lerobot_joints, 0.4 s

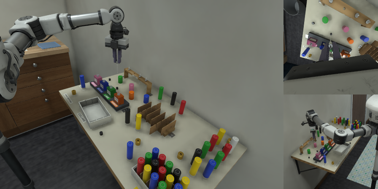R joints -81 97 80 93 83 99 117, 685 305 177, 0 1 -100, 77 -64 0, 13. Torso joints 650. Base. Camera 433 -481 521, 39 73 -56, 90 -43 7
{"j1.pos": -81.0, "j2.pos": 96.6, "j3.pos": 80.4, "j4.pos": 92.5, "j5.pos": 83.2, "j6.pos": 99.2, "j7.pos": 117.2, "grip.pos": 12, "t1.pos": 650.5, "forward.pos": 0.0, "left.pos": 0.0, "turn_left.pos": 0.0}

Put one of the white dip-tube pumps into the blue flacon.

{"j1.pos": -93.2, "j2.pos": 97.8, "j3.pos": 79.8, "j4.pos": 108.0, "j5.pos": 79.2, "j6.pos": 97.4, "j7.pos": 113.6, "grip.pos": 0, "t1.pos": 649.6, "forward.pos": -0.1, "left.pos": -0.1, "turn_left.pos": 0.0}
